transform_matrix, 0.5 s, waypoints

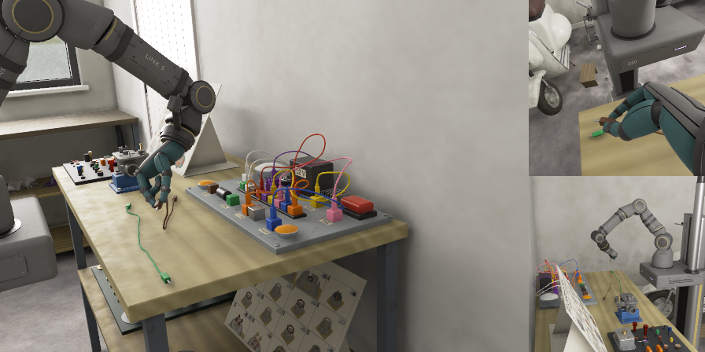R 352 -136 127, -16 -74 -65, -76 52 -40, 0, tips 13 30 105, 13 49 106, 6 38 53. Base. Camera 137 -942 378, 45 85 -26, 87 -48 -6
matrix: -0.632 -0.759 -0.160 0.352 -0.431 0.515 -0.741 -0.136 0.644 -0.399 -0.653 0.127; gripper: 0.000; thumb: 0.013 0.030 0.105; index: 0.013 0.049 0.106; middle: 0.006 0.038 0.053
base: 0.000 0.000 0.000

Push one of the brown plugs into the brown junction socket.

matrix: -0.886 -0.436 -0.156 0.405 -0.235 0.714 -0.659 -0.085 0.399 -0.547 -0.736 0.154; thumb: 0.014 0.036 0.103; index: 0.014 0.042 0.104; middle: 0.006 0.038 0.054
